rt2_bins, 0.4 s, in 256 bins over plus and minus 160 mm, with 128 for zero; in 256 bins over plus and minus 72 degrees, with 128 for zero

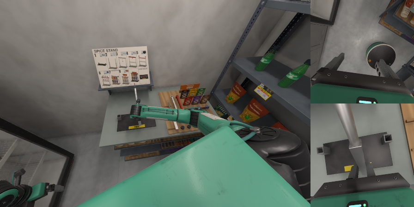R 608 -119 978, 39 -12 -91, -29 -96 0, 22. L 344 439 1021, 0 0 -100, 0 -100 0, 110. Base. Head -26 49. Camera 126 -32 1687, 59 -29 -75, -43 -90 0

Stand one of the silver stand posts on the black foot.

0 169 180 140 120 100 129 255 128 128 128 128 128 128 0 128 128 128 128 128
